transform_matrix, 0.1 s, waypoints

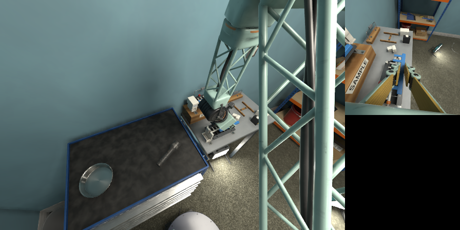R 627 281 146, 59 -26 -76, -41 -91 -1, 15. Camera 37 259 819, 48 40 -78, 64 -77 0
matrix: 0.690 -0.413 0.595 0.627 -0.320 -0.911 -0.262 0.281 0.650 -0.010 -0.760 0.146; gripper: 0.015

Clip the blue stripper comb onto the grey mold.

matrix: 0.689 -0.430 0.583 0.603 -0.328 -0.903 -0.277 0.284 0.646 -0.001 -0.764 0.121; gripper: 0.000
